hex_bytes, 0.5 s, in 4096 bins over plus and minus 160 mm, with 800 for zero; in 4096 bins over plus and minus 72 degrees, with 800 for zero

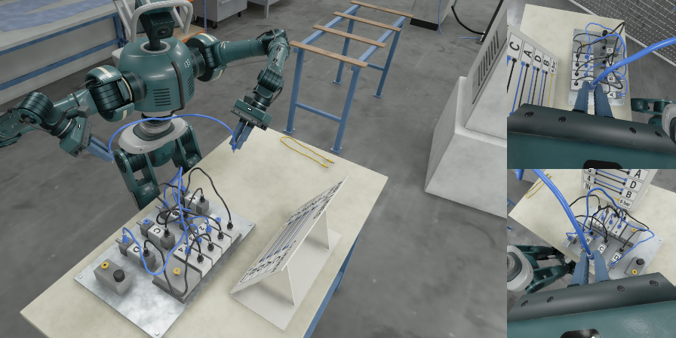R -360 679 801, 64 76 12, 20 -1 -98, 11. L -9 680 883, -43 76 -48, -75 -1 66, 11. Base. Camera 1038, 4 66 75, 100 -6 0

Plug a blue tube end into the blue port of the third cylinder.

63E803BEF80580C804FFF62C805BE6800800800FF5800800800
